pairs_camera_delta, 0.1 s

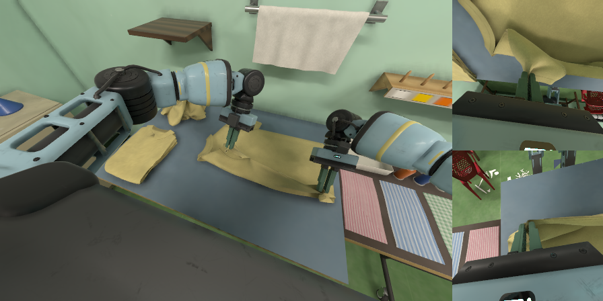R 307 119 478, -22 97 12, -95 -24 19, 8. L 14 -21 532, -25 87 43, 85 41 -33, 3. Base. Head 20 52. Camera 515, 0 -62 -78

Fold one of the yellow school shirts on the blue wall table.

R: position x=-1 y=+1 z=-5 rotation rx=+0.0 ry=-0.1 rz=+0.0 grip=-1 | L: position x=-5 y=+1 z=-20 rotation rx=+0.0 ry=-1.9 rz=-2.4 grip=-1 | base forward=+0 left=+0 turn_left=+0.0 | head pan=-0.1 tilt=-0.1
